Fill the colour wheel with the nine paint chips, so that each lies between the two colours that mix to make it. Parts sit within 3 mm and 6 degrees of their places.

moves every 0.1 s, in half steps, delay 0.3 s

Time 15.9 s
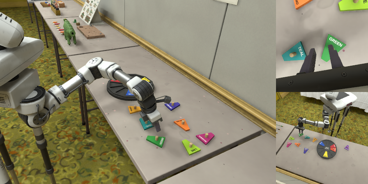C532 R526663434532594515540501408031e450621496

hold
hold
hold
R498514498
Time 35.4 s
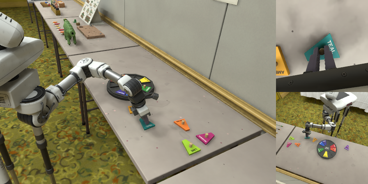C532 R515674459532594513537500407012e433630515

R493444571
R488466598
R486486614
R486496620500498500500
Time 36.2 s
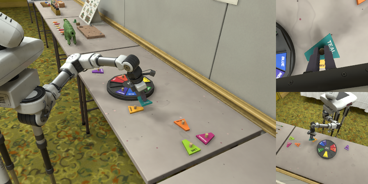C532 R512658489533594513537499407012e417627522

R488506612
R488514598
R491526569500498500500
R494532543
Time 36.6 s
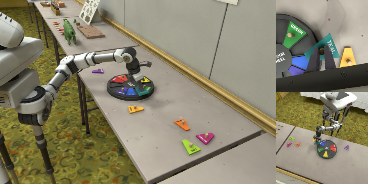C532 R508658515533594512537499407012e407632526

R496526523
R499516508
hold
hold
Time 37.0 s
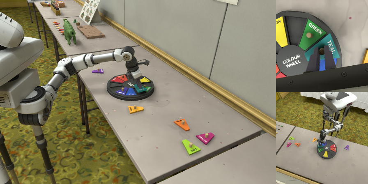C532 R506664529532594513538499408012e402636528

hold
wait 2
R500506500
R498512500
R498516500
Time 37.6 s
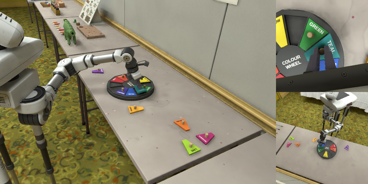C532 R506665529532594513538499408012e402637528

R500516500
R500514500
R500512500
R500508500
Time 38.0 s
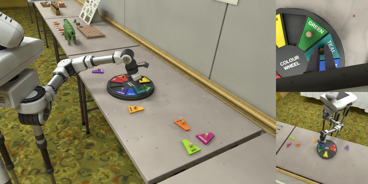C532 R506667529533594513538499408012e401638529

hold
hold
R500500500500500500519
hold
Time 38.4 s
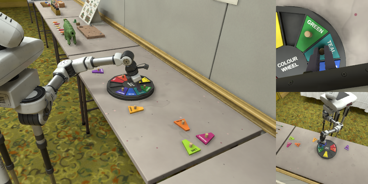C532 R506670529532594513538500408012e401640529

hold
hold
hold
hold
hold
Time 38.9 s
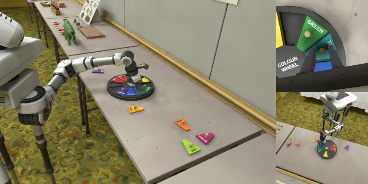C532 R506670529532594513538500408031e401640529

hold
R500488500
R500474500
R502464496500504500500
R507462487500508500500
R520470464500512500500
R534484436500514500500
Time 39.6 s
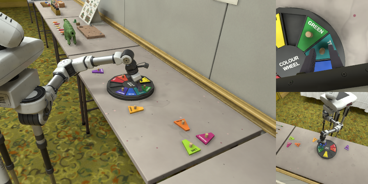C532 R506667529533594513538499408031e401638529

R547496413500516500500
R554498398500516500500
R557500391500516498500
R557500391500516498500
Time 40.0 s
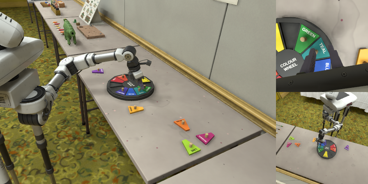C532 R510661521533594510531499405031e406635527

R555500394500518500500
R555500394500518500500
R557500391500516498500
R557500393500516498500
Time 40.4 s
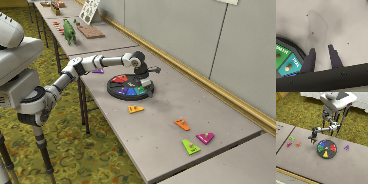C532 R522661499535593506519499402031e420633522

R555500392500518498500e575500448
R555500392500518498500e574500442
R557500393500516498500e574502436
R557500393500516498500
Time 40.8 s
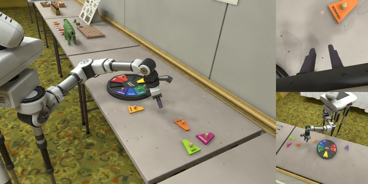C532 R535661476536593502507499400031e436631513

R555502394500516498500
R555502394502516498500
R555506394502516498500
R552512398500518498500
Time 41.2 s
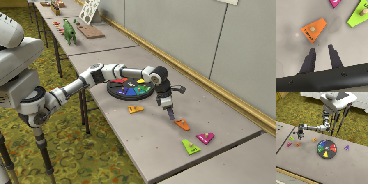C532 R547661453536593497494499400031e452631499

R543516415500516498500
R534518436500514498500
R520514462500512498500
R510506481
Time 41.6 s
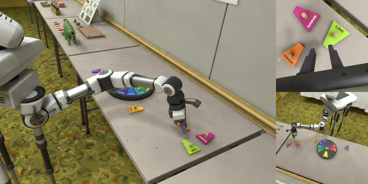C532 R558662430536593493482500402031e464632481

R503500494500502500500
hold
hold
hold
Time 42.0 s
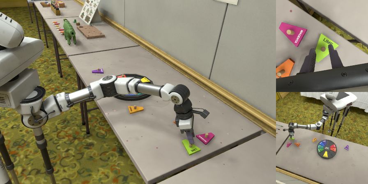C532 R563665421536593490474500404031e469633473

hold
R502514502
R502530502
R500538500
R498536500498502500500
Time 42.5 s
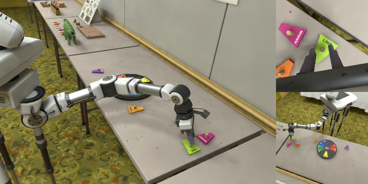C532 R564665420536593490473500404031e469633473

R500526500
R500516500500500500500
hold
hold
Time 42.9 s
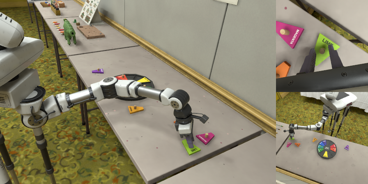C532 R564671421536593490473500404031e469637474

hold
R500500500500500500469
hold
hold
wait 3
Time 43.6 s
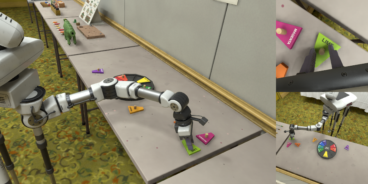C532 R564673421536593490473500404031e469638475

hold
hold
hold
hold
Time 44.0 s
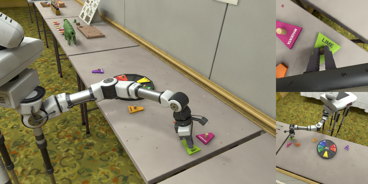C532 R564674421536593490473500404012e469638475

R500480500
R500458504500498500500
R496438519500490500500
R488430539500482500500
R477444571500476500500
R468464596500474500500
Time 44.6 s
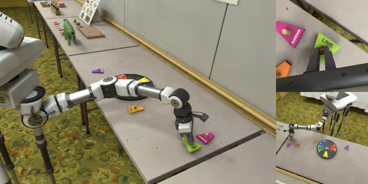C532 R564668421536593490474500403012e469636474

R462484613500474500500
R460496617500476500500
R460502619500476500500
R460502617500474502500
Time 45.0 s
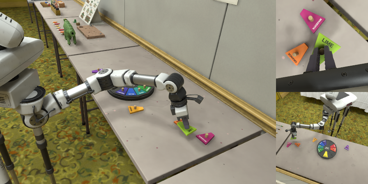C532 R558657437538593496492500400012e463629482

R460500617500474502500e444506562
R460500617500474500500
R460500619500474500500
R458500619500474500500
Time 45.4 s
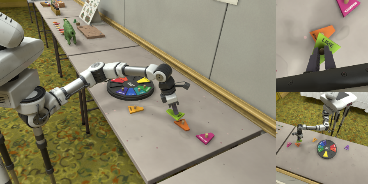C532 R549657463538593504510500401012e452628498

R458500617500474500500
R460500617500474502500
R460500617500474502500
R458500617500474500500
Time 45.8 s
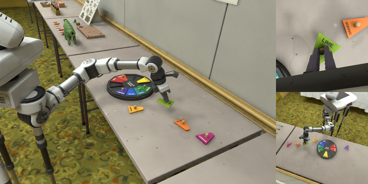C532 R540658488537592511529499404012e439629510

R458500617500474500500
R458500617502476500500
R460502617502476500500
R460502615500474500500
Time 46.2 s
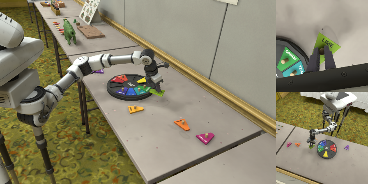C532 R531658513534593517547499412012e428629517

R461508607500474502500
R466514594500474502500
R475526569502476500500
R484534544502478500500
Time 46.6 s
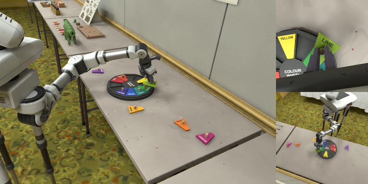C532 R522658538530593523563499422012e419629521

R492530521502486500500
R497518506500494500500
hold
R500502500
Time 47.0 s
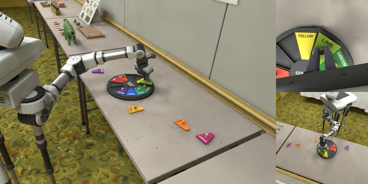C532 R517664551525593528575500434012e416631523

hold
hold
R500504498500498500500
R500510498
R500514500
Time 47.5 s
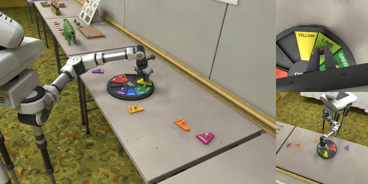C532 R517665551525593528576500435012e416632523

R500514500
R500512500
R500512500
hold
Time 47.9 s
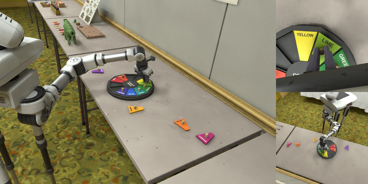C532 R517667551524593528576500435012e416633524

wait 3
R502502498500500500519
hold
hold
R500502500
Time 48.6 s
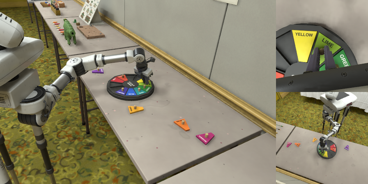C532 R517669551524593529576500435012e416634524

hold
hold
hold
hold
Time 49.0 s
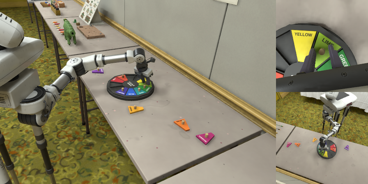C532 R517669551524593529576500435031e416634524

R500488502
R500474500
R502462496500502500500e508490495
R507460487
R520472462500504500500
R533484434500504500500
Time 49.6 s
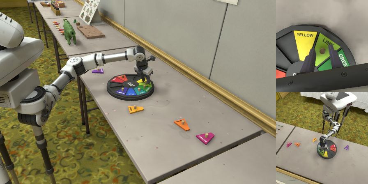C532 R517666551524593528576500435031e416633524

R547494407500506500500
R551498392500506500500
R554500386500506500500
R554500386500506500500
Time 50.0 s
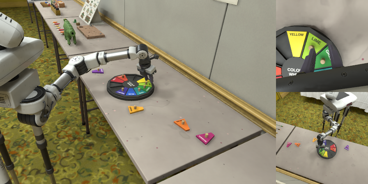C532 R522660541525593528574500433031e420631521

R556500384500506500500
R556500384500506500500
R556500386
R554500386500504500500
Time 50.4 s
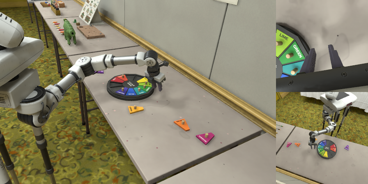C532 R534660516526593527571500430031e431629515

R556500386500506500500
R556502386500508498500
R555508388500506498500
R551512394500506500500
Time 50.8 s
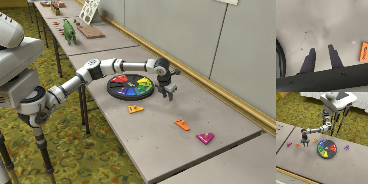C532 R546660492527593526569500427031e445627504

R543516409500506500500
R533518430
R520512460500504498500
R510506481
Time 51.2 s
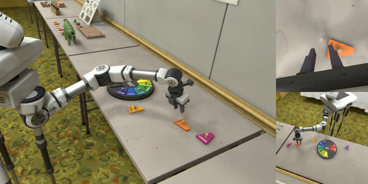C532 R558662468528593524565500424031e459627489

R503502494
hold
R500500500
hold
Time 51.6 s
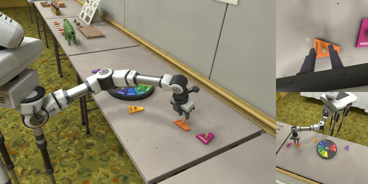C532 R562664461529593524564499423031e464629481

R500502500
R500514500
R500528500502500502500
R500536500
R500536498
R498526500
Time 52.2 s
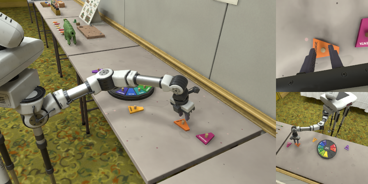C532 R562666460529593523564499423031e464630482

R498514500
R500506500
hold
hold
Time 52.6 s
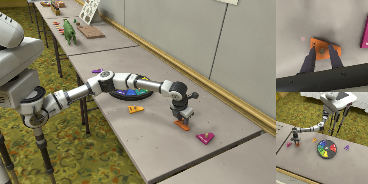C532 R562673460529593524564501423031e464633483

hold
R500500500500500500469
hold
hold
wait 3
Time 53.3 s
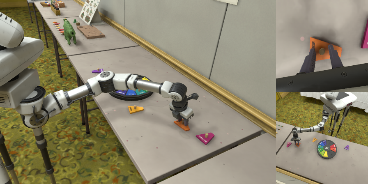C532 R562673460529593524564501423031e464633483

hold
hold
hold
hold
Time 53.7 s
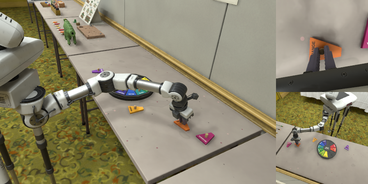C532 R562673460529593524564501423012e464633483

R500480502
R498460504
R492438515500504500500
R481430532500506500500
R464442562498506500500
R448464584498508500500
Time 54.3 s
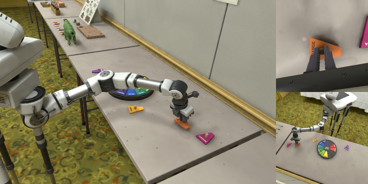C532 R562669461529593524564501423012e464631482

R442484599500508500500e433502587
R438496601500508500500
R436502603500508502500
R436500603500508502500
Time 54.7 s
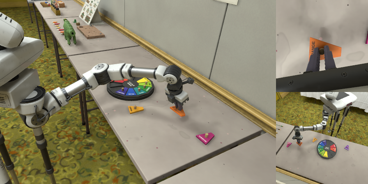C532 R554658472530593522560500420012e456625492

R438500603498508500500
R438500603498508500500
R438500603500508500500
R438500603500508502500
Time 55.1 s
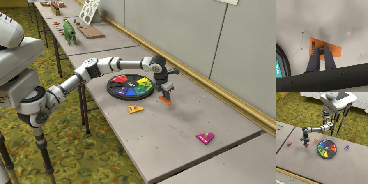C532 R541657494532593521554501416012e440627509

R438500603500508502500
R438502603500508500500
R436500603500508500500
R436500603500508500500
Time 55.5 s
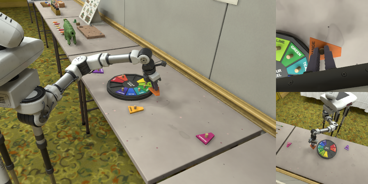C532 R527657516533593519549500413012e423629520

R438500603500508500500
R438502603500506500500
R438500603500506502500
R438502601500508502500
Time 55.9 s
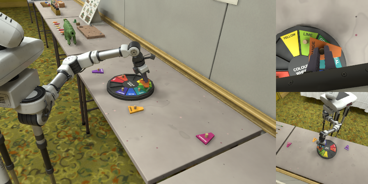C532 R514657538534593516543500410012e409632526

R444506594500508500500
R448514584500508500500
R464526560502508500500
R478536537502506500500e485530506
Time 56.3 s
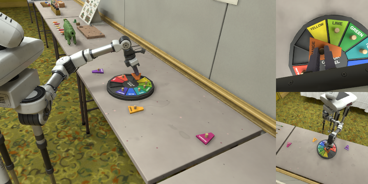C532 R500657560534593514538500408012e399635528

R490530517
R497518506500502500500
hold
hold
